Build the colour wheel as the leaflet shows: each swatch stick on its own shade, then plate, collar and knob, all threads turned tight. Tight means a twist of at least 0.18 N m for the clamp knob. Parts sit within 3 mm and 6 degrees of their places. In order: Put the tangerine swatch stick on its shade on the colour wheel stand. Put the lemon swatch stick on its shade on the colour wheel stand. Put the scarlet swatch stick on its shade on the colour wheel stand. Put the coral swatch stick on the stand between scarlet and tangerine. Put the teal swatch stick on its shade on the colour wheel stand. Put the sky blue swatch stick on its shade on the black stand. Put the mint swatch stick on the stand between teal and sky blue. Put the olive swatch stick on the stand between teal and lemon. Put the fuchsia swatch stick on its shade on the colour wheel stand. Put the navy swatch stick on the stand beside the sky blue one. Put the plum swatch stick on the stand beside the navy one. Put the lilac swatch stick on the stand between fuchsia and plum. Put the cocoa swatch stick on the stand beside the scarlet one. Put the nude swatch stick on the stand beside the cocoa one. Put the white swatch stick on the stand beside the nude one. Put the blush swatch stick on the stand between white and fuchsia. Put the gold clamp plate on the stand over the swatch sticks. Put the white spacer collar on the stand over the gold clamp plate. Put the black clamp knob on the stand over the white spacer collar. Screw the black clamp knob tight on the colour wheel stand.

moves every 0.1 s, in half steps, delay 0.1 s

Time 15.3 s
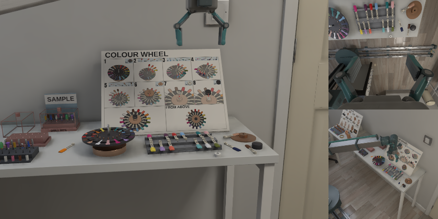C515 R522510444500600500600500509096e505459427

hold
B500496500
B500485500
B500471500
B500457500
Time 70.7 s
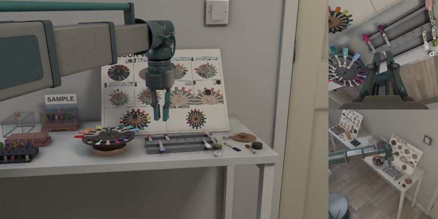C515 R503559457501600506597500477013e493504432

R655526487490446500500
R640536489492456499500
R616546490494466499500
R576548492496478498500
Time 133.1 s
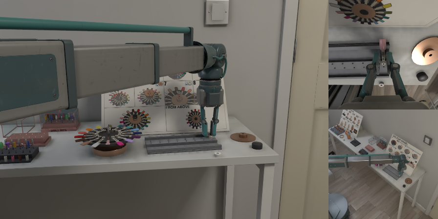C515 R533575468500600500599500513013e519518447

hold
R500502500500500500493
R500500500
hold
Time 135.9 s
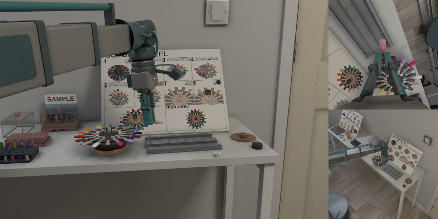C515 R485559447509599495450500413006e470504427

R401496457496624495500
R396500455496618498500
R402510456496602498500
R414522462497580500500
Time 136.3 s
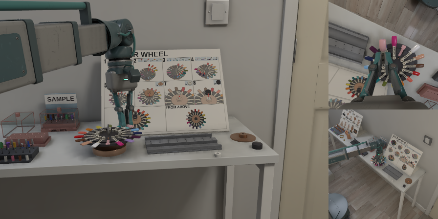C515 R468558440505599488407500462006e457504424

R441530476497554500500
R467532485497530500500
R488524495498514501500
hold
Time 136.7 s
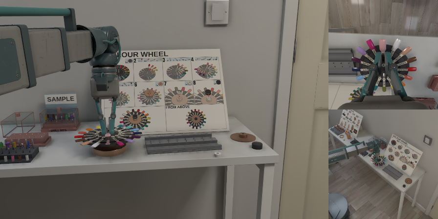C515 R461563437502599486401500485006e452508421

hold
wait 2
R500506500
R503510500
R503514500
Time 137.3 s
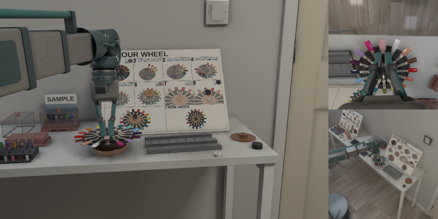C515 R461564437502599486401500486006e452509421

R501514502
R500510500
R500506500500500500507
hold
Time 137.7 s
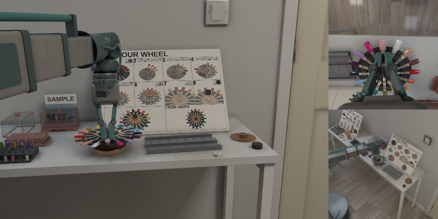C515 R461566437502599486401500486006e453510421

R500502500
hold
hold
hold
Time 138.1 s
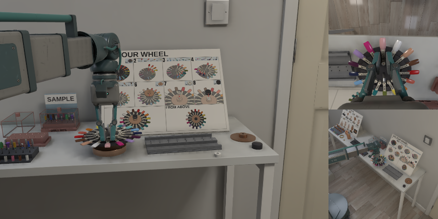C515 R461566437502599486401500486013e453510421

R503488500
R510474502
R539462512502500499500
R574460525503500500521
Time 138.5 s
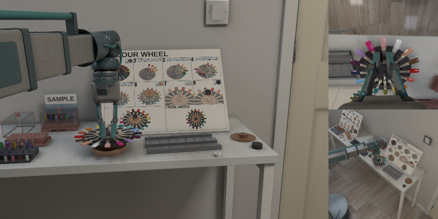C515 R463563438502599486401500486013e454508422

R613468540503500500500
R640478548506500501500
R655488554506500501500
R664496555507500499500
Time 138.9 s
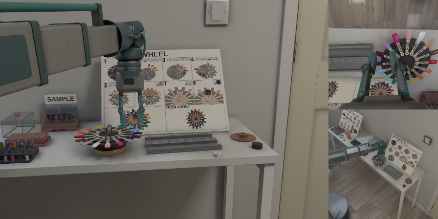C515 R483559445501599489401500486034e472504428

R664502555507500499500
R661506555507500499500
R660508553508500501500
R659510556508500501500
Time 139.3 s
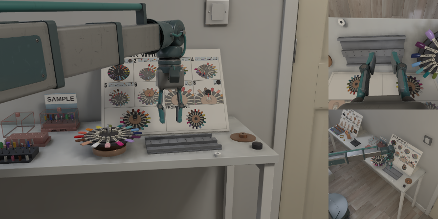C515 R510559454501600493401500486034e497504436

R661512555508500501500
R662514556507502499500
R662518556507502499500
R660524553507500499500
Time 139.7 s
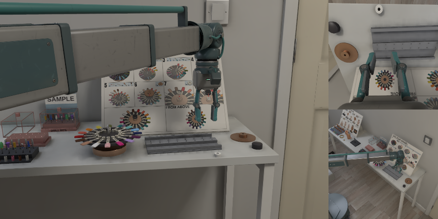C515 R533561461500600497401499486034e515505442

R649532549
R627540541504500499500
R587544530
R548542518
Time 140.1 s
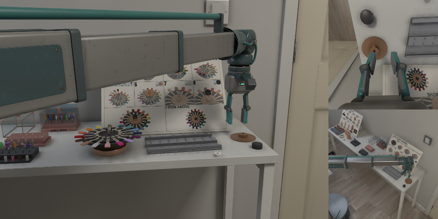C515 R556566469500600499401500486034e538509449

R521528506
R507516502
hold
hold
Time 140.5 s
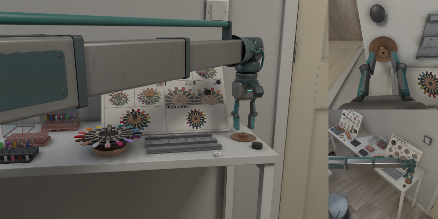C515 R560571470500600500401500487034e544514451

hold
hold
R498512501
R497524503
R497532503
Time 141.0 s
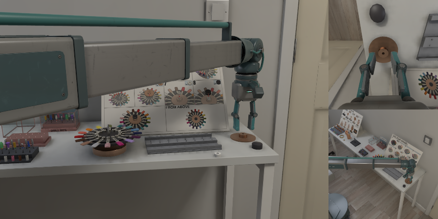C515 R560573470500600500401500487034e544515451

R498530501
R500522500
hold
hold
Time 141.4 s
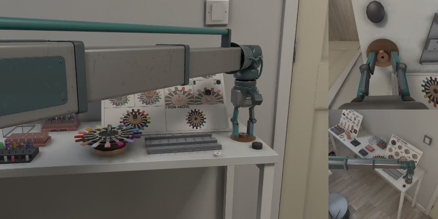C515 R560577471500600500401500487034e544519452

R500504500
R500502500500500500481
hold
hold
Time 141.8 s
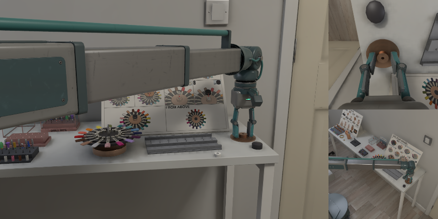C515 R560577471500600500401500487026e544519452

hold
hold
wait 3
R500486500
R493472498
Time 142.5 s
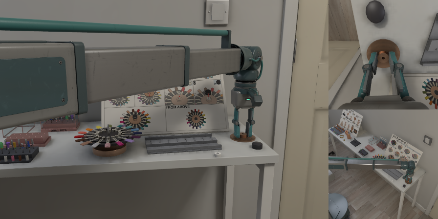C515 R560577471500600500401500487025e544519452

R465452492
R429440486
R390438476
R364442469
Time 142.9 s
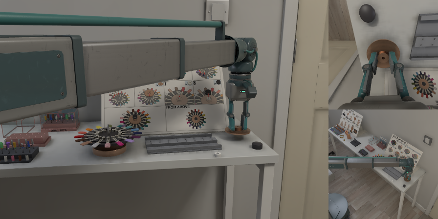C515 R553569469500600500401500487025e539514450

R347450468
R340454465
R336460464
R336462464
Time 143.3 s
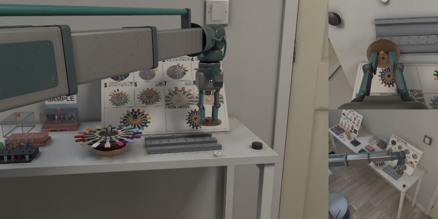C515 R529561464501600500401501487025e517506445

R336464464
R334466465
R333470463
R333472463
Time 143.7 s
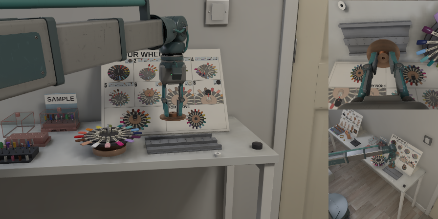C515 R498555458501600500401501487025e486500436

R333476463
R336482464
R347494468
R367506470
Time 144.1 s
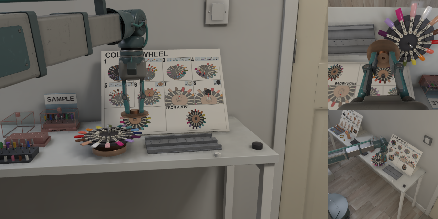C515 R471552452501600500401501487025e462497429

R405520479
R446530487
R478524495
hold
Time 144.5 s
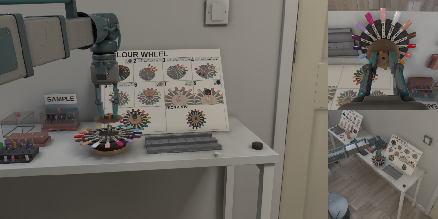C515 R459555450500600500401500487025e452501426

hold
R500502500
hold
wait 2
R500502500
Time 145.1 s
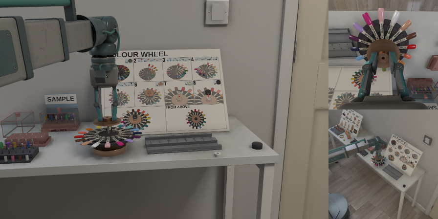C515 R459556450500600500401500487025e452501426

R501506502
R501512502
R500516500
R500522500
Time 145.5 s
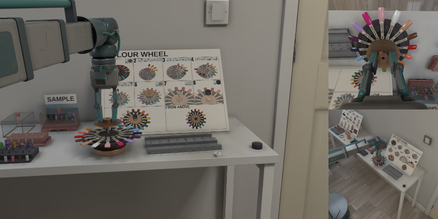C515 R459558450500600500401500487025e452503426

R500524500
R500526500
R500526500
R500522500
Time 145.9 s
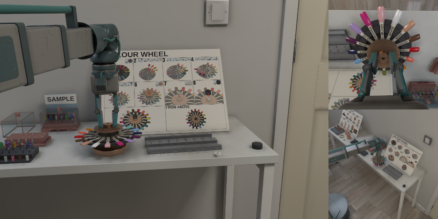C515 R459562450500600500401500487025e452506426

R500516500
R500510500
R500506500500500500510
R500502500500500500506
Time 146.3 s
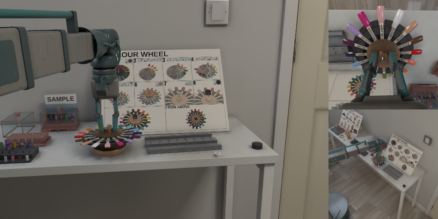C515 R459564450500600500401500487025e452508426

hold
R500500500
hold
hold
R500488500
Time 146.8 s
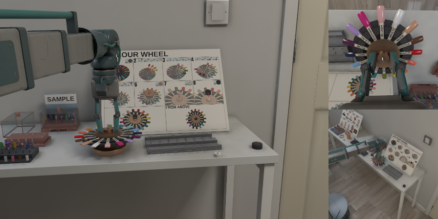C515 R459564450500600500401500487031e452508426

R504474499
R522454495
R548442492
R587450486
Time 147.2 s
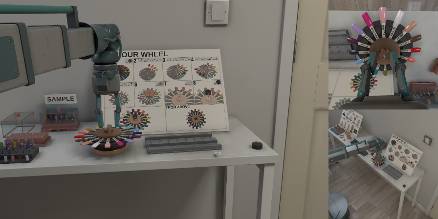C515 R461559450500600500401500487031e453505426

R620466479500502500496
R643488476
R652504474500502500500
R652514474500502500500
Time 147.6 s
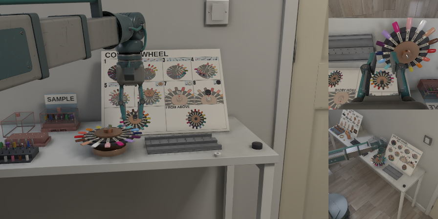C515 R480554446500600500401500487030e467500424

R649522474
R649526474500502500500
R651532473
R652536474499504498500
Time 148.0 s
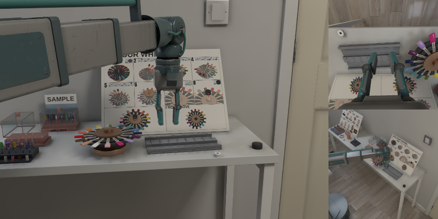C515 R504558442499600500401499488027e489502421

R647544475
R629552477
R606556481
R570552487
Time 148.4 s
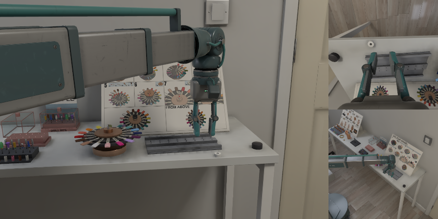C515 R527565438499600500400499490027e510508419

R538544492
R513528497
R503514500502500499500
R500506500
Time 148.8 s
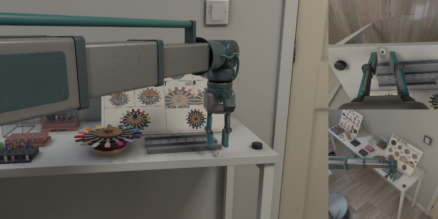C515 R534572436500600500400500490027e518515418

hold
hold
hold
R500512500500502500500
R500524500
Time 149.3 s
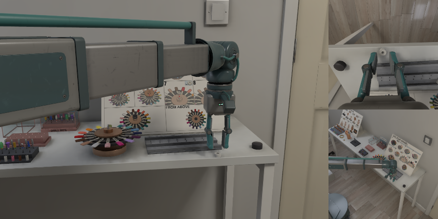C515 R534572436500600500400500490027e518515417

R500532500498502501500
R500530500
R500522500
R500514500
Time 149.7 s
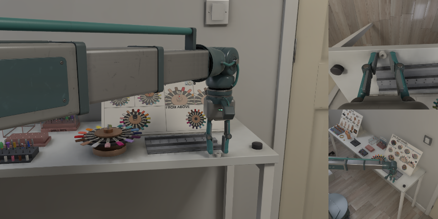C515 R534576436500600500400500491027e518519418

hold
hold
R500502500500500500486
hold
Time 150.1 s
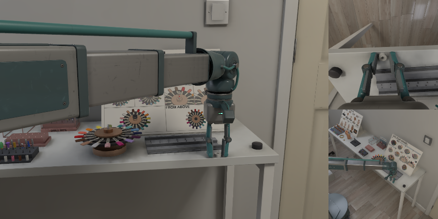C515 R534578436499600500400499491027e518520418

hold
hold
hold
hold
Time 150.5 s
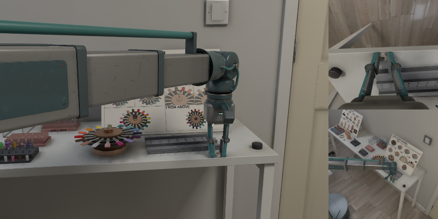C515 R534578436499600500400499491017e518520418

hold
R500500500500500500494
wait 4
R500488500
R496474501
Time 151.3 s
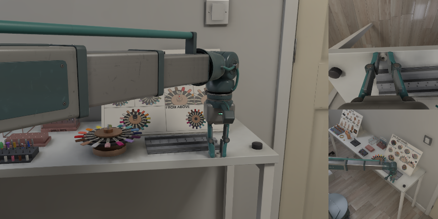C515 R534578436499600500400499491017e518520418

R477454503
R449442508
R413436514
R384436520
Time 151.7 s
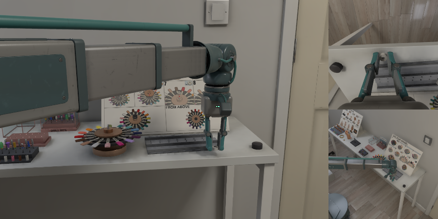C515 R529571437500600500400499491017e512513418

R366442522
R357448524
R355454525
R355458525
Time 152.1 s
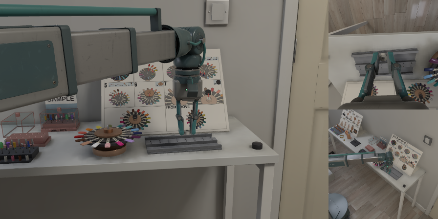C515 R511562441500600499400500491017e497507420

R354462524
R351464523
R350468525
R350476525
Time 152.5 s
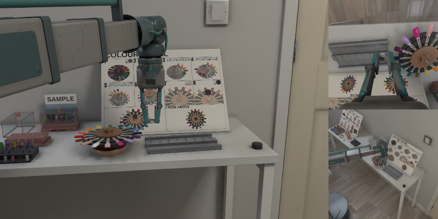C515 R487556445500600499400500491017e476501423

R364492523
R384508520
R422522512
R458528506
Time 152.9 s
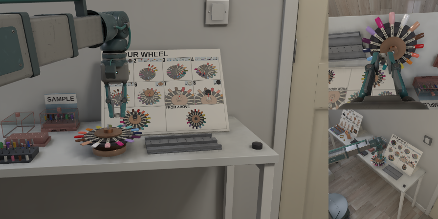C515 R464553449500600499400500491017e456499426

R484522503
R496512501502500499500
hold
R500502500
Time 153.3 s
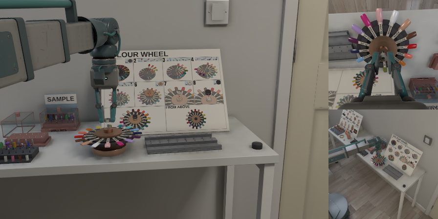C515 R459557450500600500400500491017e452502426

hold
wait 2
R500502500
R500508500
R500512500
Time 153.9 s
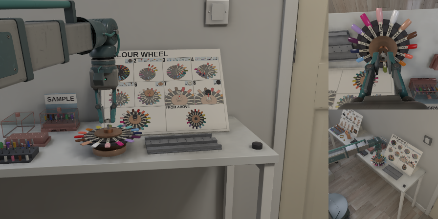C515 R459558450500600500400500491017e452503426

R500518500
R500520500
R500520500
R500516500
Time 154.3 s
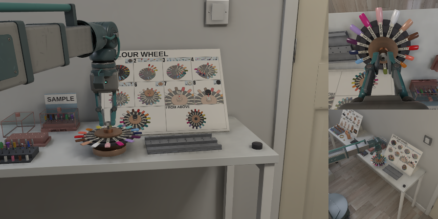C515 R459560450500600500400500491017e452505426

R500510500500500500510
R500506500500500500507
hold
hold
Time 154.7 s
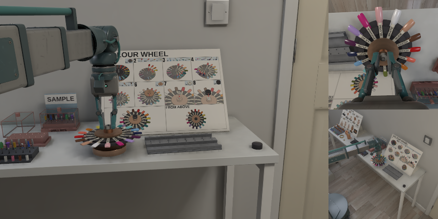C515 R459562450500600500400500491017e452506426

hold
hold
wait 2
R500486500
R506474501500498500500
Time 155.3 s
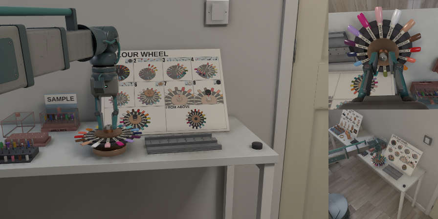C515 R459562450500600500400500491024e452506426

R534464501500486500500
R568464501500472500514
R608472502500450500500
R638482501498432501500
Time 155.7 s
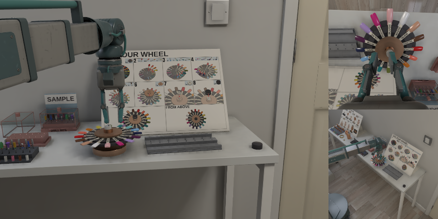C515 R465557450500600500402500482026e455503426

R655494500498412501500
R662502502500398500500
R662508502500388500500
R658510500502382499500
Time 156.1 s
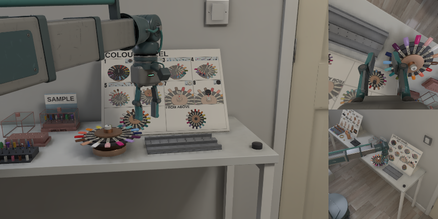C515 R493556450499600500427500431038e482501428

R646512499500386500500
R636512500500392500500
R638514501500390497500
R646516502500384497500
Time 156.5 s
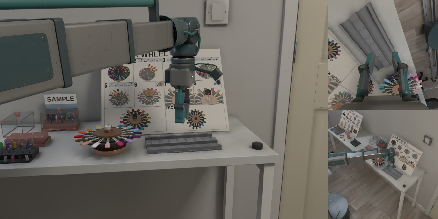C515 R514557450499600500474500403038e498502429

R653520501500382497500
R659524502500384500500
R661528501500392500500
R658532500500402500500
